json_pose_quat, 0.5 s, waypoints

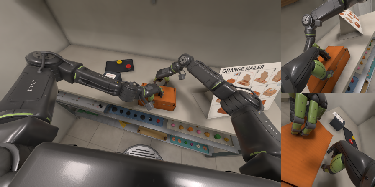R 553 -63 916, 1 0 -100, 4 100 0, 29, tips 15 17 124, 16 77 125, 6 43 74, -10 40 67, -21 39 60. L 405 -39 952, 10 -30 -95, -75 61 -27, 42, tips 13 -21 124, 24 -77 125, 6 -79 125, -10 -40 66, -21 -39 59. Base. Head 8 54. Camera 97 10 1411, 59 8 -81, 14 -99 0
{"right": {"position": [0.553, -0.063, 0.916], "rotation": [0.003, 0.020, 1.000, 0.000], "gripper": 0.029, "thumb": [0.015, 0.017, 0.124], "index": [0.016, 0.077, 0.125], "middle": [0.006, 0.043, 0.074], "ring": [-0.010, 0.040, 0.067], "little": [-0.021, 0.039, 0.060]}, "left": {"position": [0.405, -0.039, 0.952], "rotation": [0.016, 0.413, -0.897, 0.159], "gripper": 0.042, "thumb": [0.013, -0.021, 0.124], "index": [0.024, -0.077, 0.125], "middle": [0.006, -0.079, 0.125], "ring": [-0.010, -0.040, 0.066], "little": [-0.021, -0.039, 0.059]}, "base": [0.000, 0.000, 0.000], "head": [0.141, 0.935]}

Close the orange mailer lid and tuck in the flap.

{"right": {"position": [0.554, -0.063, 0.916], "index": [0.015, 0.077, 0.125], "middle": [0.006, 0.043, 0.075], "ring": [-0.010, 0.040, 0.066], "little": [-0.021, 0.039, 0.059]}, "left": {"position": [0.398, -0.040, 0.945], "rotation": [0.017, 0.413, -0.897, 0.159], "gripper": 0.044, "thumb": [0.015, -0.016, 0.124], "middle": [0.006, -0.075, 0.125], "little": [-0.021, -0.039, 0.060]}}
